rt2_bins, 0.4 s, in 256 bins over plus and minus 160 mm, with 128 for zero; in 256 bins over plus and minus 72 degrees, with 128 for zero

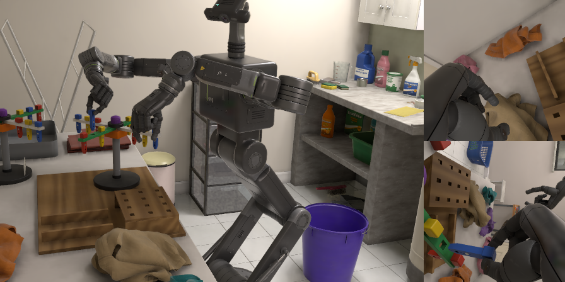R 527 -59 1115, 60 37 -71, -53 85 0, 3, tips 16 34 124, 17 59 125, 6 45 63, -11 43 56, -22 42 51. L 498 311 1125, 0 -1 -100, -100 1 0, 15, tips 15 -26 124, 15 -68 125, 6 -43 74, -10 -40 66, -22 -39 59. Base. Camera 1043 1523 1542, -51 -81 -30, -85 52 4

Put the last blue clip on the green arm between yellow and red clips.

0 127 128 126 128 128 128 255 128 128 128 128 128 128 128 128 128 128 128 128 128 128 128 128 128 128 128 128 128 216 128 128 128 128 128 128 128 128 128 128 128 128 128 128 128 128 128 128
